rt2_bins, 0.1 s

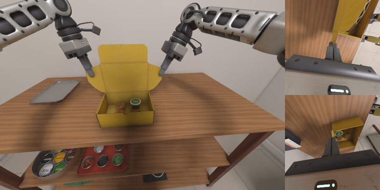R 542 -125 169, 0 42 -91, -100 0 0, 1. L 539 172 177, 0 -21 -98, -100 -1 0, 1. Base. Head -5 33. Camera 129 -7 326, 83 -7 -55, -8 -100 0

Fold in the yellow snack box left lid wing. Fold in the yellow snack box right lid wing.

0 126 128 128 128 129 122 255 127 128 128 128 128 135 255 128 128 128 128 128
